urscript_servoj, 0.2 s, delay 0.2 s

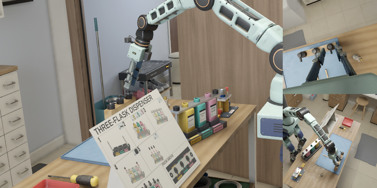R joints 15 52 -7 62 16 46 -25, 744 -201 188, 38 -1 -93, -2 -100 0, 40. Torso joints 438. Base. Camera -252 1525 694, 46 -84 -27, -88 -46 -8
servoj([0.2571, 0.9129, -0.1144, 1.0749, 0.2770, 0.7998, -0.4436])
rq_move(181)
set_torso([0.438])
set_base([0.000, 0.000, 0.0000])

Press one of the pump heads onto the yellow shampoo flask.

servoj([0.2515, 0.9385, -0.1176, 1.0617, 0.2734, 0.7839, -0.4381])
rq_move(169)
set_base([0.000, 0.000, -0.0001])
